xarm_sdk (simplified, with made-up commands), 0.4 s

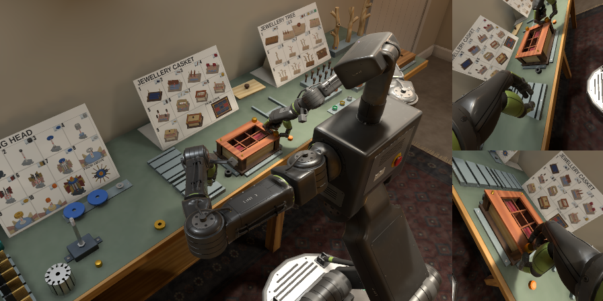R 414 -91 79, 5 7 -100, 86 51 8, 13, tips 17 27 107, 17 67 107, 6 44 73, -10 40 63, -22 40 57. L 370 278 125, -1 -1 -100, -64 77 0, 13, tips 15 -33 124, 23 -61 125, 6 -61 126, -9 -40 66, -21 -39 59. Base. Camera -391 886 1125, 56 -50 -67, -67 -74 -1
right.set_servo_cartesian([414.2, -91.4, 79.4, 175.2, -1.8, 121.0])
right.set_gripper_position(119)
right.move_thumb(17.4, 26.7, 106.5)
right.move_index(17.3, 66.6, 107.5)
right.move_middle(6.1, 43.6, 72.8)
right.move_ring(-9.8, 39.8, 63.3)
right.move_little(-21.9, 39.6, 56.7)
left.set_servo_cartesian([370.5, 278.2, 124.7, -179.8, -0.7, -140.0])
left.set_gripper_position(119)
left.move_thumb(14.8, -32.5, 124.0)
left.move_index(23.3, -61.1, 125.2)
left.move_middle(6.0, -60.9, 125.8)
left.move_ring(-9.4, -40.3, 65.8)
left.move_little(-21.2, -39.5, 59.2)
base.move(0.0, 0.0, 0.0)

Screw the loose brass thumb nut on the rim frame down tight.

right.set_servo_cartesian([415.8, -90.6, 80.6, 174.2, 0.2, 146.3])
right.set_gripper_position(121)
right.move_thumb(17.3, 26.7, 106.4)
right.move_middle(6.1, 43.9, 73.3)
right.move_ring(-9.6, 40.0, 66.4)
right.move_little(-20.9, 39.9, 58.5)
left.set_servo_cartesian([370.5, 278.4, 124.6, -179.9, -0.7, -140.0])
left.move_thumb(14.7, -32.0, 124.2)
left.move_index(23.8, -61.6, 125.7)
left.move_middle(6.0, -60.7, 125.7)
left.move_ring(-9.4, -40.3, 65.9)
left.move_little(-21.0, -39.5, 59.2)
base.move(0.0, 0.1, 0.0)
